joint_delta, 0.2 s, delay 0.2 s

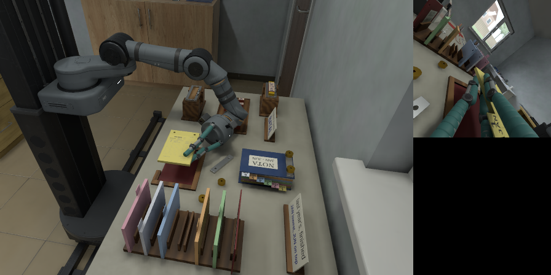R joints -23 25 87 63 -114 127 -163, 510 -214 79, -43 -90 0, 1 0 100, 14. Torso joints 658. Base. Camera 664 -827 655, -12 77 -62, 99 17 2

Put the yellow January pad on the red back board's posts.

R502498503493506498499486 B500500500
